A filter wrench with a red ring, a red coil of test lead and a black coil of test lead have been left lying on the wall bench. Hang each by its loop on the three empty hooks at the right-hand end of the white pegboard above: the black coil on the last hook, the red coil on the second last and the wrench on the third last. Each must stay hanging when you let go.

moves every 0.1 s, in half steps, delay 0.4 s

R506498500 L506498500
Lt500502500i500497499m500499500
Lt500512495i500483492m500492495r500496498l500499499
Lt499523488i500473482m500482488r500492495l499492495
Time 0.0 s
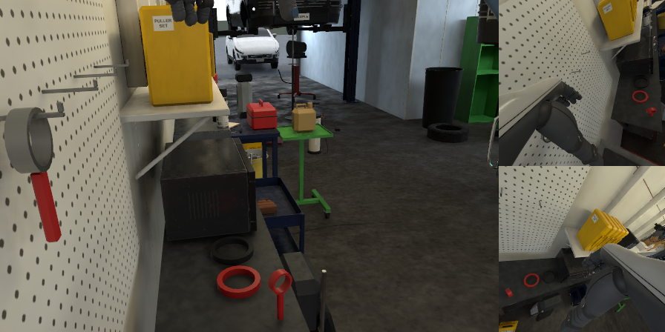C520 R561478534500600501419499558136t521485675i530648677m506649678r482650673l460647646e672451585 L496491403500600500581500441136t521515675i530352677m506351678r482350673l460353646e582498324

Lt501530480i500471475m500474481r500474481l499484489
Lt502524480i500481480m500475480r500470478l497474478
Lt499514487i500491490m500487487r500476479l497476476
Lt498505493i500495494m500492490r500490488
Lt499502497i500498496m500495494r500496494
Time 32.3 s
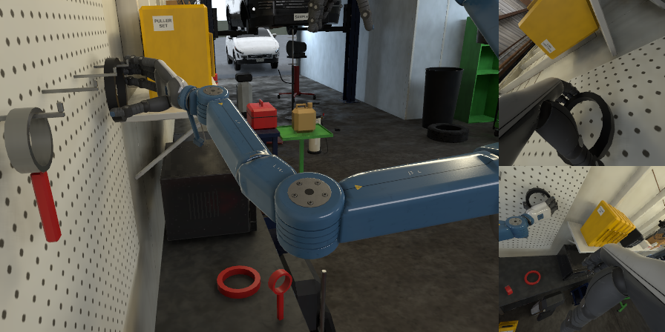C520 R561498535500600501419500558136t521485675i530648677m506649678r482650673l460647646e673470584 L410538514401500485514534407136t522525669i531339670m506337669r483343669l461348643e525571398

Lt498506497i500498499m500498499
Lm500501501l498494495
Lt500501499m500502502l499496496
hold
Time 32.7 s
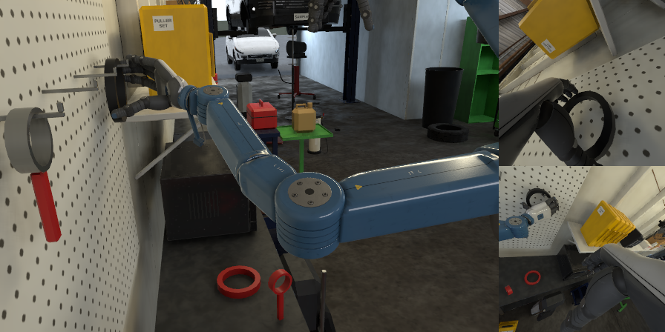C520 R561498534500600501419499558136t521485675i530648677m506649678r482650673l460647646e672470584 L410538514401500485514534407136t524534664i530330662m506328661r482333661l461341637e525571398

hold
L530498503
L558500507
L581502512
L591502513
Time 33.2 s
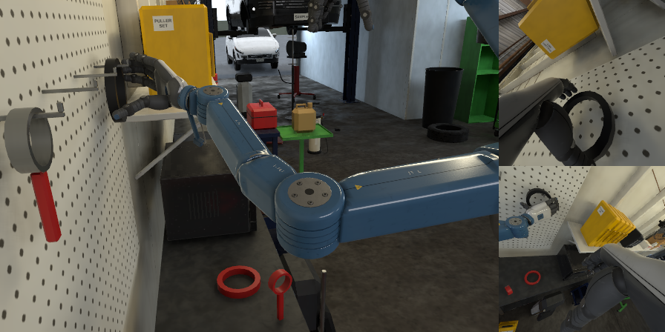C520 R561498535500600501419500558136t521485675i530648677m506649678r482650673l460647646e672470584 L410538514401500485514534407136t520539661i530328661m506328661r482327656l460333630e525571398

L595510515500498498500e500504500
L595520515500498494500e500506504
L585538516503496486500e500512510
L575560516503496478500
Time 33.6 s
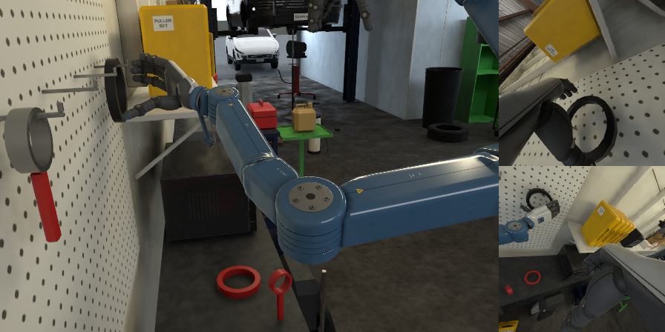C520 R561498535500600501419500558136t521485675i530648677m506649678r482650673l460647646e672470584 L419538515401500486513534407136t520539661i530328661m506328662r482327656l460333630e526573395

L561578515505496470500
L551590515508496464500
L545592514508494462500
L545592514508494462500e499522526
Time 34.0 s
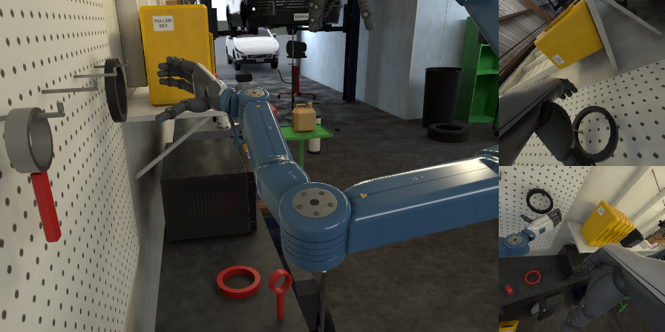C520 R562498534500600501419500558136t521485675i530648677m506649678r482650673l460647646e672470584 L437543518401504485515535407136t520539661i530328661m506328662r482327656l460333630e526574393

L543592512508496460500e501522522
L543590512508496460500e501524520
L543588512508496460500e501524522
L541588512508496462500e503530520
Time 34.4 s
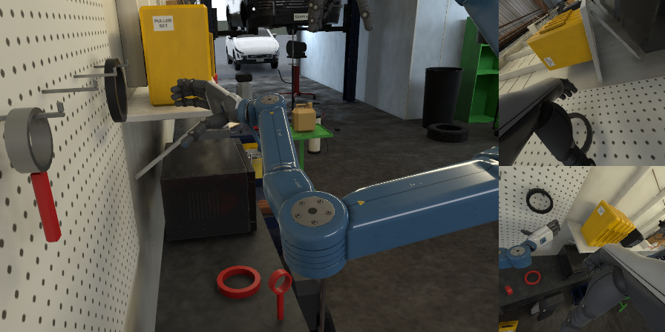C520 R561498535500600501419500558136t521485675i530648677m506649678r482650673l460647646e672470584 L447562521405527484525535410136t520539661i530328661m506328662r482327656l460333630e527580395

L537588512510496462500e505530518
L537590512510496462500e505528516
L538590510508496460500
L538588510508496460500
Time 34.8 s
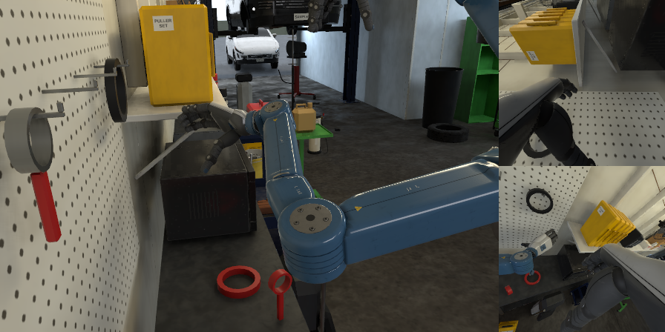C520 R561498534500600501419500558136t521485675i530648677m506649678r482650673l460647646e672471584 L456583523416552484537532413136t520539661i530328661m506328662r482327656l460333630e527584398

L537588512510496462500
L538590510510496462500
L536590510510498462500
L538592510510498462500e510532506
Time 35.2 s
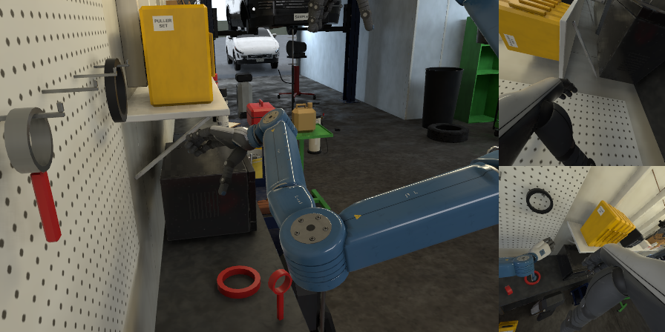C520 R561498535500600501419499558136t521485675i530648677m506649678r482650673l460647646e672470584 L464604526434574486547526416136t520539661i530328661m506328662r482327656l460333630e528590400

L538594510510496464500e510532506
L536596510508496464500
L534598510508498466500
L530596509507498472500
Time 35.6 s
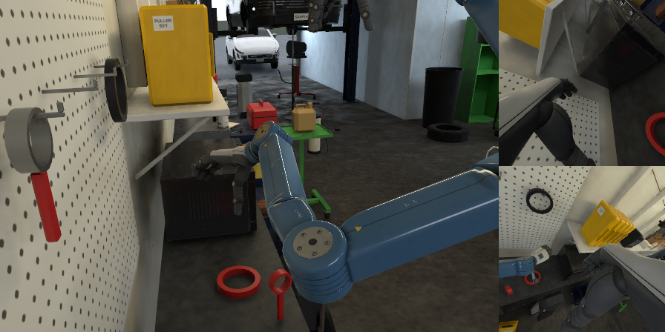C520 R561498535500600501419499558136t521485675i530648677m506649678r482650673l460647646e672470584 L473626528460591491556516419136t520539661i530328661m506328662r482327656l460333630e531599400

L526596507507498478500
L524596505507498480500
L520596505505498484500
L516594503504498490500e518534509
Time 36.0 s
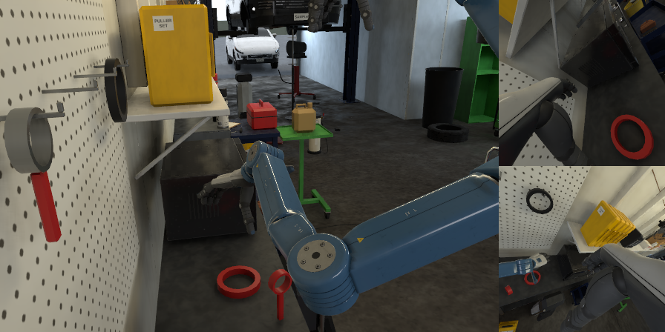C520 R561498534500600501419499558136t521485675i530648677m506649678r482650673l460647646e672470584 L480645530481598495560507420136t520539661i530328661m506328662r482327656l460333630e533604401

L512592503504498494500
L508586500502500496500
L508572500502500498500
L504552500
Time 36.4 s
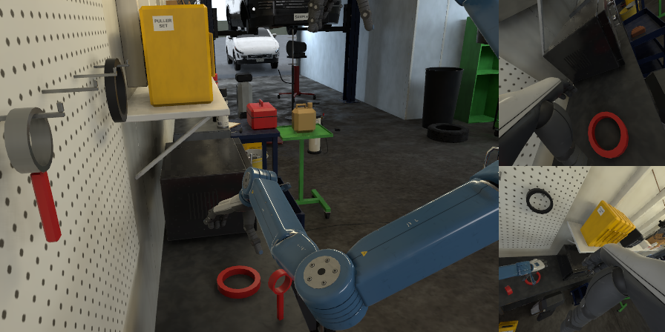C520 R561498534500600501419499558136t521485675i530648677m506649678r482650673l460647646e672470584 L485666532496600498562501421136t520539661i530328661m506328662r482327656l460333630e537613401

L504526500
L504506500
hold
hold
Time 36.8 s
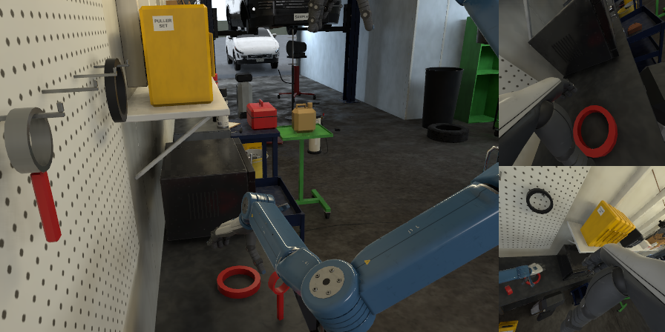C520 R561498534500600501419499558136t521485675i530648677m506649678r482650673l460647646e672470584 L487684532501600500562499422136t520539661i530328661m506328662r482327656l460333630e540619402

hold
hold
L502498500
L500498502
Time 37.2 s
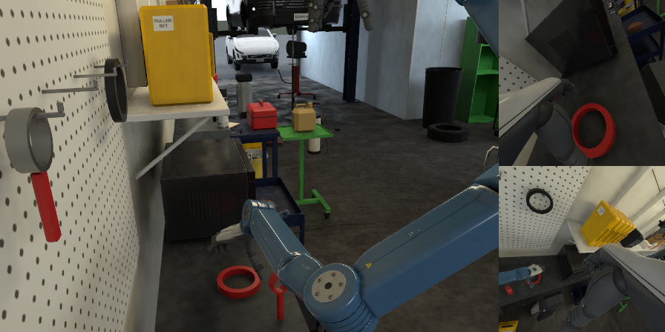C520 R561498534500600501419500558136t521485675i530648677m506649678r482650673l460647646e672470584 L487688532500600500562500422136t520539661i530328661m506328662r482327656l460333630e541621402

hold
hold
hold
L502514500t502496502i500505504m500503503r500504503l500505505
L498532500t502494502i500507505m500507506r500505504l500507506
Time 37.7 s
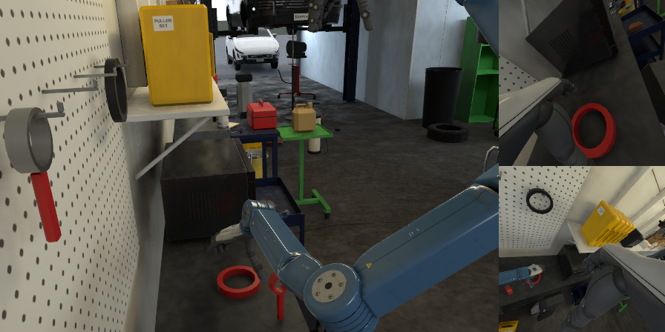C520 R561498535500600501419500558136t521485675i530648677m506649678r482650673l460647646e672470584 L486688533500600500562500422136t520539661i530328661m506328662r482327656l460333630e541621402

L498546502t501495502i500507505m500505504r500505504l500506505
L498544504t500495503i500506504m500505504r500505504
L502538502t501496503i500504503m500504503r500505504
L502530498t501493503i500502501m500502501
L504524500t500502499m500501501r500500501
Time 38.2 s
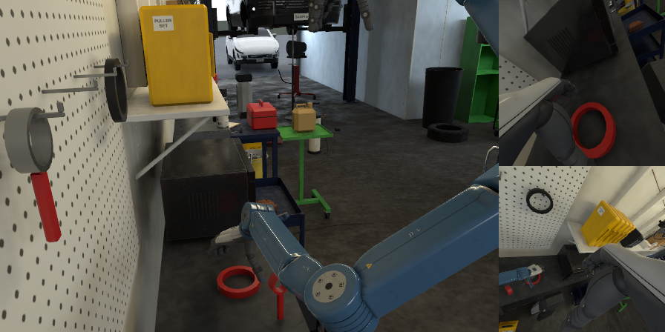C520 R561498534500600501419499558136t521485675i530648677m506649678r482650673l460647646e672470584 L486691532500600500562500422136t521535663i530332664m506331665r482330659l460339636e542622403

L504520500t500501500i500500501m500501501r500501501
L504512500t500495502i500503501m500502500
Lt500481506i500510503m500506501
Lt500499500i500501500m500501500
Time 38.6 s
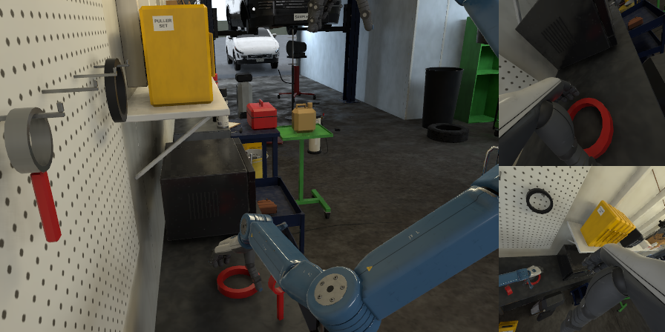C520 R561498535500600501419500558136t521485675i530648677m506649678r482650673l460647646e672470584 L485700533501600500562500422136t522529667i530338668m506337669r483336664l461344640e544625405

Lt500507498i500496499m500498500
Lt500509497i500494498m500498500r500502501l499510507
Lt500499502i500501502m500503503r500505504l499512508
Lt500496504i500503503r500505503
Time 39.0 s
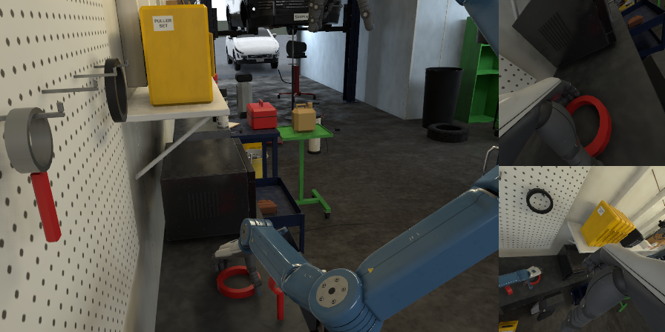C520 R561498534500600501419499558136t521485675i530648677m506649678r482650673l460647646e672470584 L485703533500600500562500422136t521522669i530343670m506339669r483337665l461344640e544626406

Lt500496503i500505503m500504503r500505503
Lt500495503i500506504m500505503r500506503l501504502
Lt500494503i500506503m500505503
Li500506503m500505503r499505503
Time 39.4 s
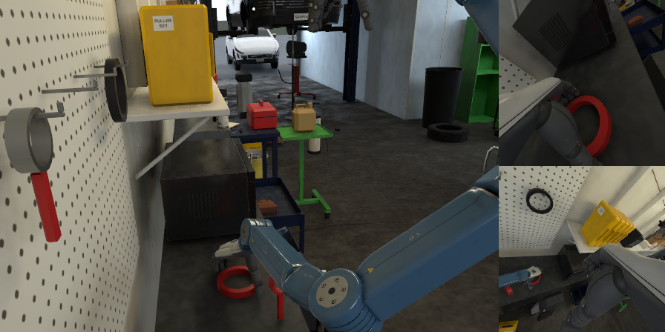C520 R561498535500600501419500558136t521485675i530648677m506649678r482650673l460647646e672470584 L485703533500600500562500422136t521527668i530339669m506339670r483339666l460353646e545626406

L504498500t500495503i500506503m500504503r499504502l500501501
Lt500495502m500505502r500504502
Lt500499500i501500500m500505501r500505501l500503501
Lm500505501r500505500l500504502
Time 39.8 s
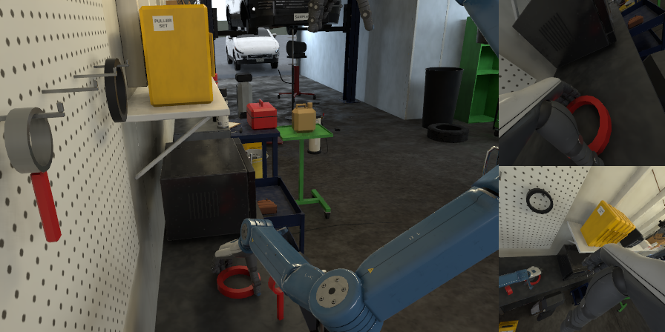C520 R561498534500600501419500558136t521485675i530648677m506649678r482650673l460647646e672470584 L485703533500600500562500422136t521521673i530346674m506346675r483346670l461358649e545626405

Lt500482505i500510503m500503501r500504500l499494497
Lt501465508i499516505m500506501
Lt501451507i499521505m500509500
hold
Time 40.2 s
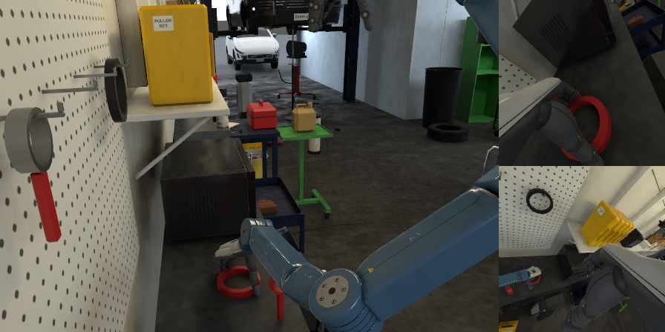C520 R561498534500600501419499558136t521485675i530648677m506649678r482650673l460647646e672470584 L485703533500600500562500422136t521519674i530349676m506351678r482353673l461364651e545626405

Li499522505m500511501r500505501
Lt501457506i498524506m500514502r500507501
hold
hold
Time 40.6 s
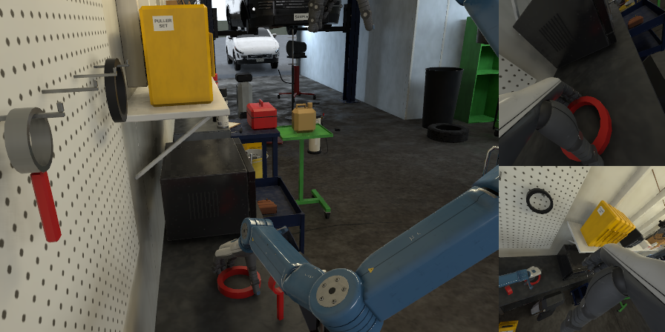C520 R561498534500600501419499558136t521485675i530648677m506649678r482650673l460647646e672470584 L485702533500600500562500422136t521517675i530351677m506352678r482355673l461359649e544626406

L504490500e494494504
L504478500m501512501r501504501
L502454500
L502430500
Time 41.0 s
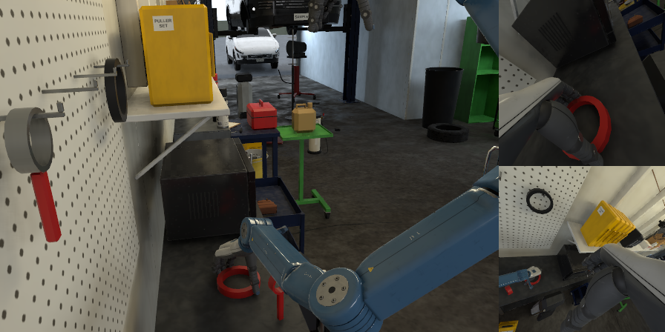C520 R561498534500600501419499558136t521485675i530648677m506649678r482650673l460647646e672470584 L485702533501600500562499422136t521516675i530350676m505351678r482356673l461359649e544626406

L502410496502498502500t499457506r501506501
L504400492502496504500
L501394486506494506500
L497392480508490508500e487470471
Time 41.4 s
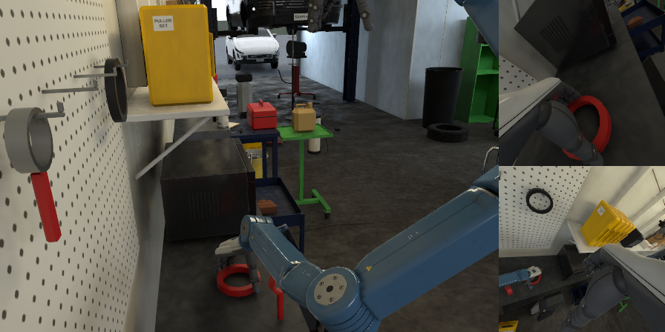C520 R561498535500600501419500558136t521485675i530648677m506649678r482650673l460647646e672470584 L485697533500600500562500422136t522515675i530350676m505351678r482356673l461359649e542623404

L494392470511486513500e492472460
L490390463515482519500e500480452
L490394457517478521500e507488448
L492398458519476521500e510492452
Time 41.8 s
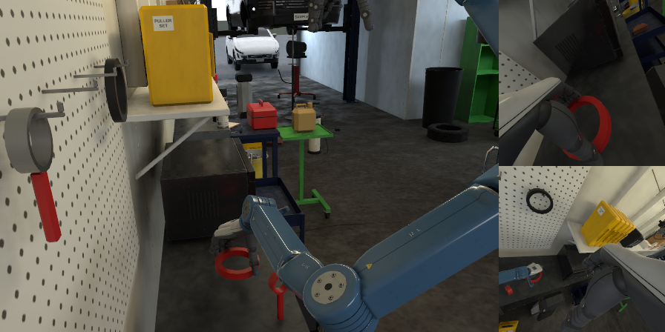C520 R561498534500600501419500558136t521485675i530648677m506649678r482650673l460647646e672470584 L485680531497600503564504424136t521515675i530350676m505351678r482356673l461359649e541619399

L492402460521476523500e512496459
L492404462521476523500
L492408462519476523500t498458506
L492410462519476523500
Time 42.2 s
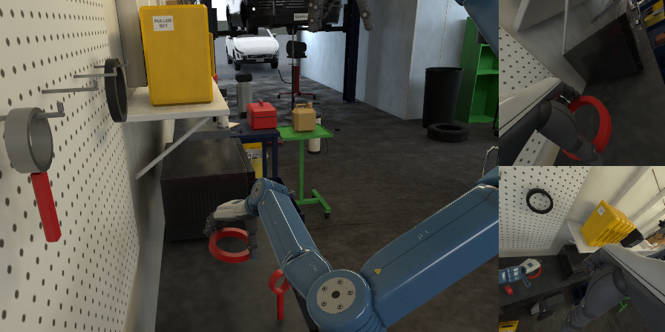C520 R561498534500600501419500558136t521485675i530648677m506649678r482650673l460647646e672470584 L481656524481597514573523436136t521515675i530350676m505351678r482356673l461359649e542615385

L492412464519476525500
L492414464519476525500e508510490
L492416466519476525500e506510498
L492416466521474525500e506512504
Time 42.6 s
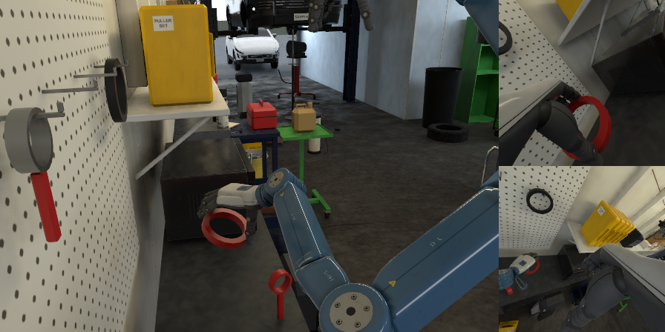C520 R561498534500600501419500558136t521485675i530648677m506649678r482650673l460647646e672470585 L478639517465591523577542452136t521515675i530350676m505351678r482356673l461359649e544615378

L492416468521474525500
L494416468519474523500
L494418468519474523500
L492418468521474525500e501518524
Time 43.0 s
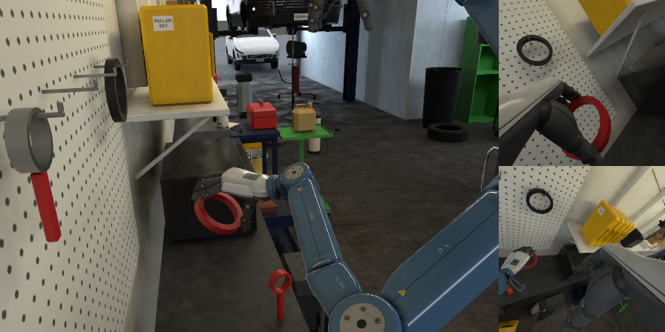C520 R561498534500600501419500558136t521485675i530648677m506649678r482650673l460647646e672471584 L474619508443578528574563475136t521515675i530350676m505351678r482356673l461359649e548617374

L492418470521474525500m502513502r502506501
L490416469519474525500
L490418467519474525500
L490416467521474525500e492512540
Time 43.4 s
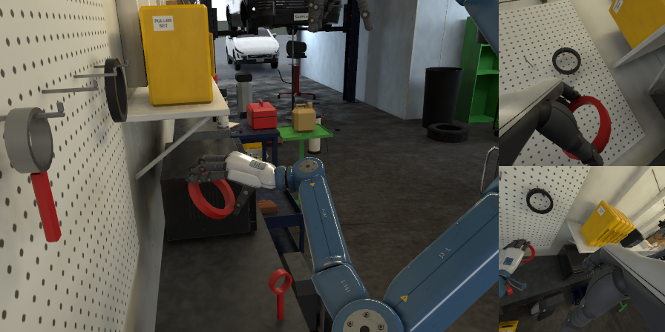C520 R561498534500600501419500558136t521485675i530648677m506649678r482650673l460647646e672470585 L472604502429565527567575496136t520515675i530350676m505351678r482356673l461359649e549620376

L490414467521474525500e488506543
L490412469521474527500e486504547
L490410469521474527500e485502551
L490410467521474525500e483498553
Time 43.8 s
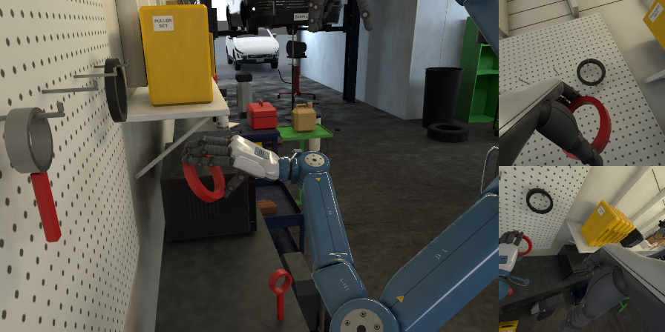C520 R561498535500600501419500558136t521485675i530648677m506649678r482650673l460647646e672470584 L468587495415548522552584518136t520516675i530350676m506351678r482356673l461359649e549623381

L488406465521474525500e481492555
L484406465521474525500e477488557
L480402465521476523500t500458506i497523505m501513501e475480557
L474402467519478521500e473472555
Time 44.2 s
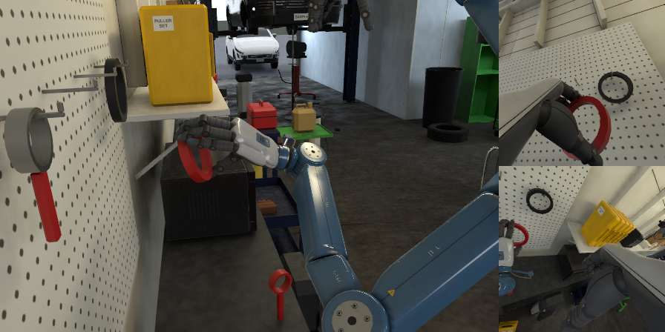C520 R561498534500600501419499558136t521485675i530648677m506649678r482650673l460647646e672470584 L465567487404527511529587540136t520516675i530350677m506351678r482356673l461359649e546624391

L466404468515480519500e471464551
L457410472513484517500e472462545
L447418475509488512500e474460539
L443426479505492510500t501458506i497521505r501506501e476460531
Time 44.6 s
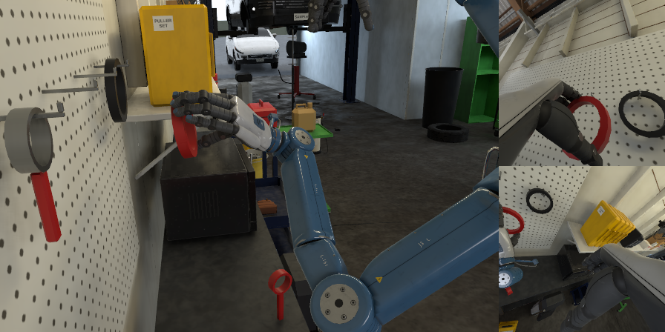C520 R561498535500600501419499558136t521485675i530648677m506649678r482650673l460647646e672471584 L460550480401513498509583554136t520516675i530351677m506351678r482356673l461358649e542622399

L449444485504496506500e481466523
L460462490
L480478495
hold
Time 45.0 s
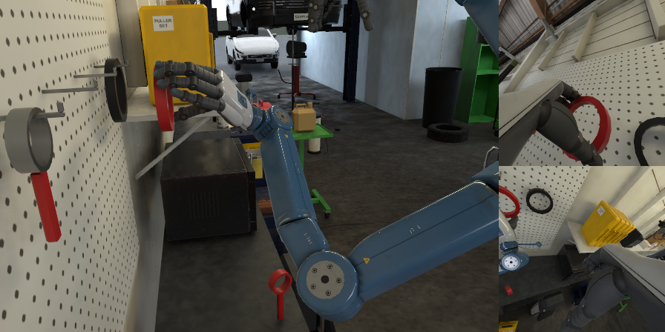C520 R561498535500600501419499558136t521485675i530648677m506649678r482650673l460647646e672470584 L451531473401503487494578562136t520516675i530351677m506351678r482356673l461358649e537614407

hold
hold
hold
hold
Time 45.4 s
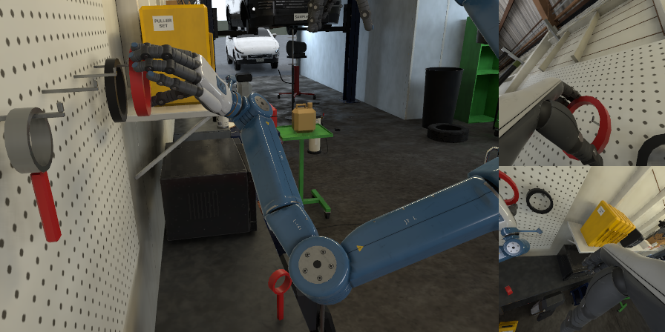C520 R561498535500600501419499558136t521485675i530648677m506649678r482650673l460647646e672470584 L441523470401501484490576564136t520516675i530351677m506351678r482356673l461358649e533608410

L506498502
hold
hold
hold
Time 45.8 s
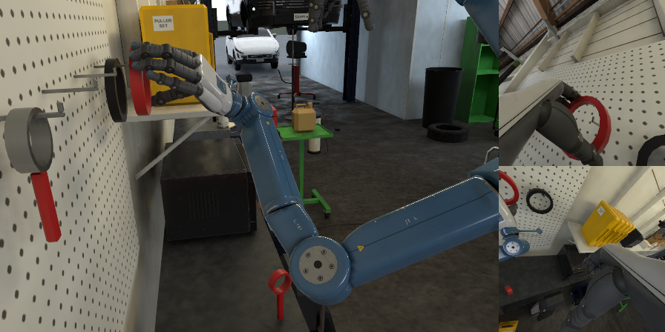C520 R561498535500600501419499558136t521485675i530648677m506649678r482650673l460647646e672470584 L441523471401500485491577564136t520516675i530351677m506351678r482356673l460358649e534608410

hold
L486498499
L464500496498500498500
L448500493t501459506r501507501
L446498493
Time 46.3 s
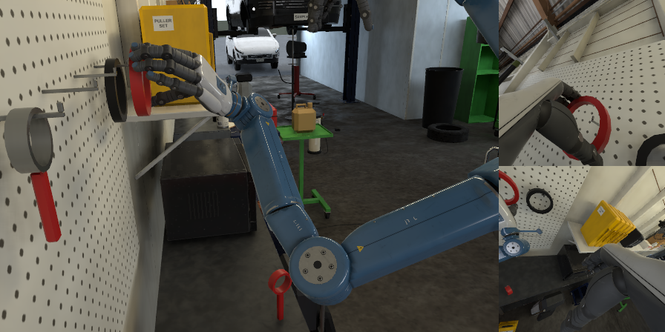C520 R561498534500600501419500558136t521485675i530648677m506649678r482650673l460647646e672470584 L441523471401500485491577564136t520516675i530351677m506351678r482356673l460358649e534608410

L448496493500500500500
L450496494e491480512
L454500492
L462504492
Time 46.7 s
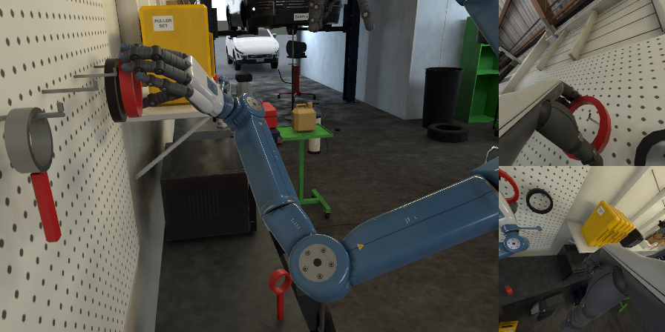C520 R561498535500600501419499558136t521485675i530648677m506649678r482650673l460647646e672470584 L434524470401501485491577563136t521516675i530351677m506351678r482356673l460358649e533607411

L478514495
L494524500
L502528500
L504526500
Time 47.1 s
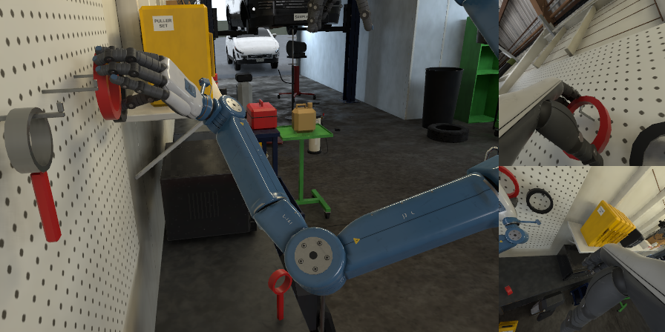C520 R561498535500600501419499558136t521485675i530648677m506649678r482650673l460647646e672470584 L421525468401502484491577563136t521516675i529351677m506351678r482356673l460358649e531604412

hold
L506502500
hold
Lt499460506r501506501
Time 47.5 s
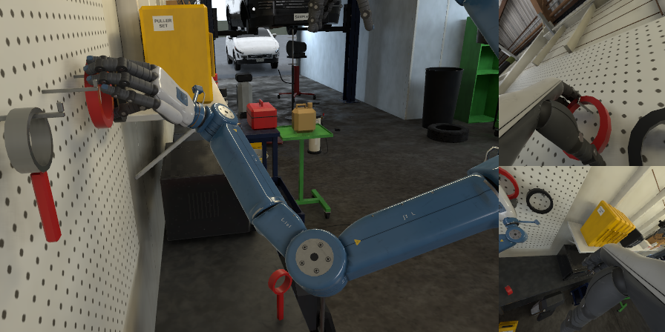C520 R561498534500600501419499558136t521485675i530648677m506649678r482650673l460647646e673470585 L419530468401501485491577563136t521516675i529351677m506351678r482356673l460358649e532606412

L506498500t499470505i498517504m501510501r501505501l500499499
Lt500490503i499505502m500503501r500502500
Lt500501500i500499500m500499500r500499500l500499500
Ll499496498
Li500500499m500499499r500499500
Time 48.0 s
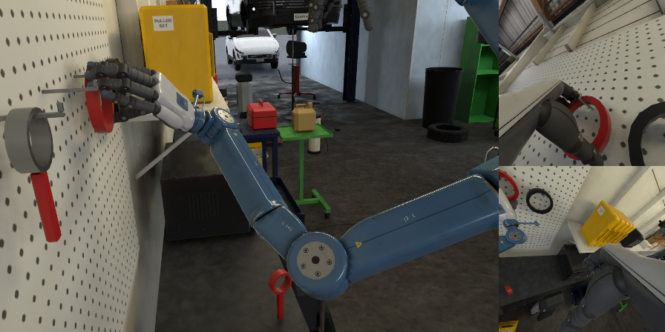C520 R561498535500600501419500558136t521485675i530648677m506649678r482650673l460647646e672470584 L419532468401501485491577563136t521516675i529351676m506351678r482356673l461359649e533607411

Lt499500500i499499499m500499499r500499500l500498499
Lt499504498i500492496m500497498r500497500l500498499
Lt499506495i499490494m500493496r500491498l500494497
Lt499509492i500493493m500490494r501486494l500491494
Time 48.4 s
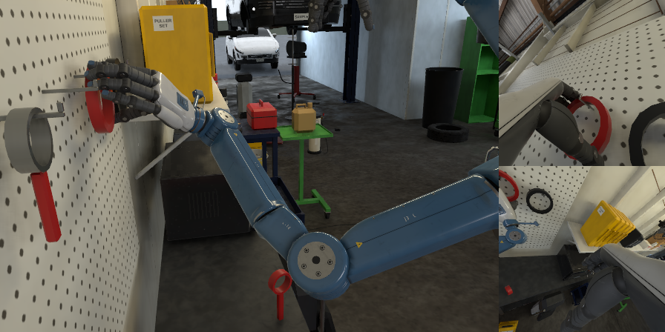C520 R561498534500600501419499558136t521485675i530648677m506649678r482650673l460647646e672470584 L419532468401501485491577563136t522518674i530349676m506350678r482355673l461358649e533607411

Lt500507495i500489492m500491495r501489494l501491494
Lt500503498i500496497m500495497r500491494
Li500498500
Ll499495496
